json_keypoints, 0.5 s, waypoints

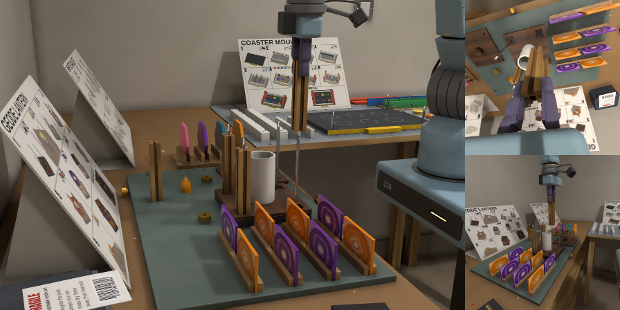R 457 84 294, 0 0 -100, 0 100 0, 21. Base. Camera 806 905 406, -25 -92 -29, -97 26 0
{"arm": {"points": [457.3, 83.9, 414.4, 457.4, 63.4, 294.4, 457.4, 104.5, 294.4]}, "base": [0.0, 0.0, 0.000]}

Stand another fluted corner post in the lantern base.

{"arm": {"points": [457.3, 84.6, 315.6, 457.3, 74.5, 195.6, 457.3, 94.7, 195.6]}, "base": [0.0, 0.1, 0.000]}
